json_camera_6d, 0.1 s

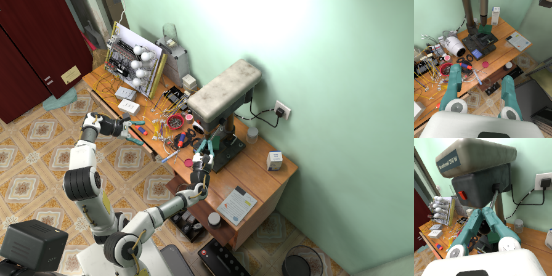R 1 21 1178, 19 -88 44, 98 13 -16, 0. L -267 -20 1253, 81 18 56, -1 95 -30, 72. Camera 2056, -4 -51 -86
{"right": {"position": [0.001, 0.021, 1.178], "rotation": [-0.085, -0.460, -0.884, 0.977, 0.135, -0.164], "gripper": 0.000}, "left": {"position": [-0.267, -0.020, 1.253], "rotation": [0.589, -0.240, -0.771, -0.005, 0.954, -0.301], "gripper": 0.072}}

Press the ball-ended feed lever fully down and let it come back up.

{"right": {"position": [0.012, 0.024, 1.208], "rotation": [-0.181, -0.382, -0.906, 0.952, 0.164, -0.259], "gripper": 0.000}, "left": {"position": [-0.267, -0.021, 1.254], "rotation": [0.590, -0.240, -0.771, -0.006, 0.953, -0.302], "gripper": 0.072}}
